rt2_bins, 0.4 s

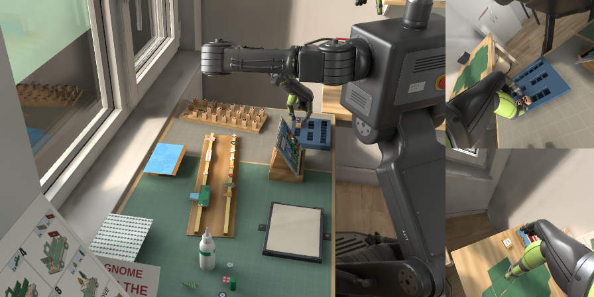R 448 -204 363, 0 0 -100, 100 0 0, 96, tips 15 -12 123, 21 106 124, 4 106 125, -13 107 122, -28 104 102. L 320 120 54, 1 -1 -100, 53 85 0, 12, tips 15 -28 125, 16 -65 125, 7 -45 63, -10 -41 57, -22 -41 51. Base. Camera -885 923 853, 77 -33 -55, -39 -92 1

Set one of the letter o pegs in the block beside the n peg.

0 128 128 128 128 128 128 0 128 128 128 128 128 128 128 128 128 128 128 128 128 128 128 153 143 150 128 128 196 218 128 128 128 128 128 128 128 129 132 128 128 132 128 128 131 128 128 128
